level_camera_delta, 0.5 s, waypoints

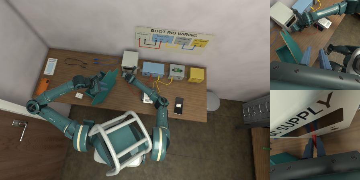R -76 1274 580, -25 78 57, 91 40 -14, 11. L -193 965 342, 52 84 15, 27 1 -96, 24. Base. Camera 1322, 0 95 32, 100 0 0

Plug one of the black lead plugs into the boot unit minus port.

R500499499500500500514 L471479548500477500500 B500500500
